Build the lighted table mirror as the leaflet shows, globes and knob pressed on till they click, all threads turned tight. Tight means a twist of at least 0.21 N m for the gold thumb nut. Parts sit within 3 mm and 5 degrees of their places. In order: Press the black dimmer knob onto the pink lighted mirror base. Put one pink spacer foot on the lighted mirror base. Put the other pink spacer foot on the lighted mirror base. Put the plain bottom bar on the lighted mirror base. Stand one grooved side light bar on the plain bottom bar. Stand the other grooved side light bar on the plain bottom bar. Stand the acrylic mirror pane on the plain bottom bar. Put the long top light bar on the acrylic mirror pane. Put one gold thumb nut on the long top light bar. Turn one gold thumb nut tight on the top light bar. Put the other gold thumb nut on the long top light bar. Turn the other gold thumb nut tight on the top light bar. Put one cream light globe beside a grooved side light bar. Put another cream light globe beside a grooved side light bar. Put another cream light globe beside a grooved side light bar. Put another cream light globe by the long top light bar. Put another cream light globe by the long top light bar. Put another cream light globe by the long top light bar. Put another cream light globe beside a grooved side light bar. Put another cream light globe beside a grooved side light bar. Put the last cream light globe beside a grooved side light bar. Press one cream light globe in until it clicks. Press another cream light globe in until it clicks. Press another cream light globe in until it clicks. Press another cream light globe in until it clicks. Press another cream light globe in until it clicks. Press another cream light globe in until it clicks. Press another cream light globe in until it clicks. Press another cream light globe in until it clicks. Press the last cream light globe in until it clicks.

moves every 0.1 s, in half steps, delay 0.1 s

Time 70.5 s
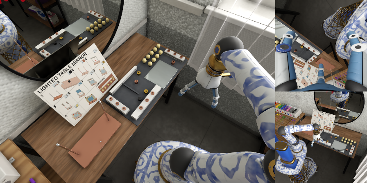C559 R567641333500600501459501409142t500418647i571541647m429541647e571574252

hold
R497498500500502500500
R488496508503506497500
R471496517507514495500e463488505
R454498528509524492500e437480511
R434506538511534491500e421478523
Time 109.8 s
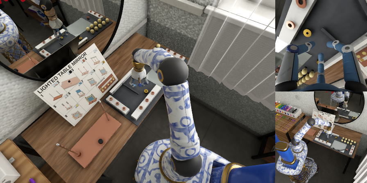C559 R502701388501600502410500544038t500473647i523513647m477513647e528594325

B494460480
B493456477
B493452475
B492450474
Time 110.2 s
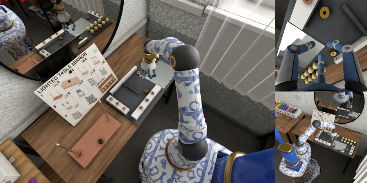C559 R519701405501600502413500549038t500473647i523513647m477513647e541594340

B492449475
B492450475
B493452476
B493456477
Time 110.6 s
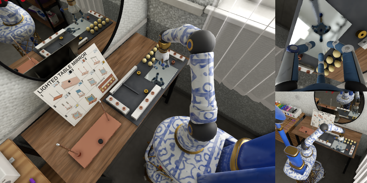C559 R542701425501600502417500556038t500473647i523513647m477513647e559594359

B494461480
B495467483
R498500499 B496473487
B497481490
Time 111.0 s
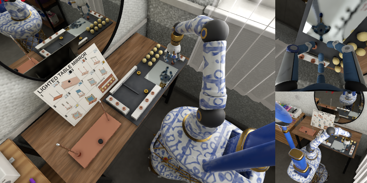C559 R563701441501600501421500561038t500473647i523513647m477513647e577594375

B498489494
hold
hold
hold
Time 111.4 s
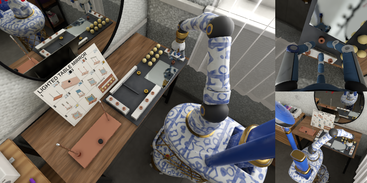C559 R568701444501600501422500562038t500473647i523513647m477513647e580594377

hold
hold
R500524497
R498550496
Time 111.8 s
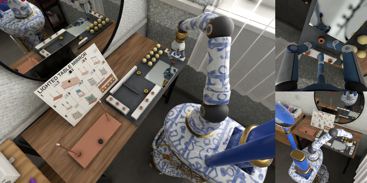C559 R567701444501600502422500562038t500473647i523513647m477513647e579594377

R498558496
R498546499
R501528498
hold
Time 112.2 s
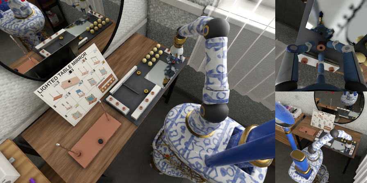C559 R567712443501600501422500562038t500473647i523513647m477513647e579599381

hold
Rt500503500i498499500m502499500
Rt500505500i496498500m507496500
Rt500505500m504498500
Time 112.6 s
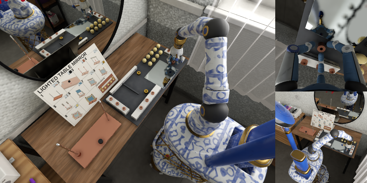C559 R567712443501600501422500562034t500475647i522513647m478512647e579599381

Rt500505500i496498500m504498500
Rt500505500i496498500m504498500
Rt500505500i496498500
Rt500502499i498499499m502499499
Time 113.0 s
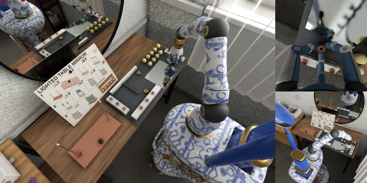C559 R567712443501600501422500562023t500482647i517510647m483510647e579599381

Rt500505498i494496497m506496497
Rt500508496i490494495m510494495
Rt500510496i488493494m512493494
Ri489494495
